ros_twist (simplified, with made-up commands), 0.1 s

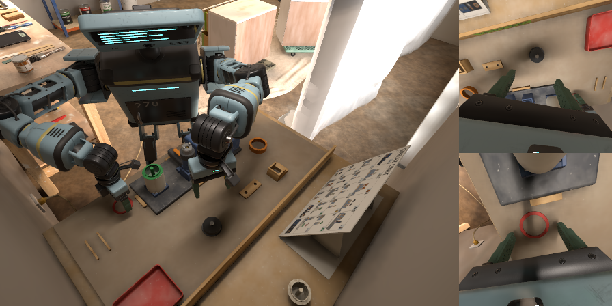R 500 -153 56, 0 0 -100, 81 59 0, 86. L 628 143 235, 0 1 -100, 19 -98 -1, 79. Base. Camera 1036 79 835, -65 17 -74, 20 98 5

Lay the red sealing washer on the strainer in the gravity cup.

right_twist: {linear: {x: -0.002, y: -0.004, z: -0.041}, angular: {x: 0.00, y: 0.00, z: 0.00}}
right_gripper: {position: 0.086}
left_twist: {linear: {x: 0.000, y: 0.000, z: 0.000}, angular: {x: 0.00, y: 0.00, z: 0.00}}
left_gripper: {position: 0.079}
cmd_vel: {linear: {x: 0.000, y: 0.000}, angular: {z: 0.00}}
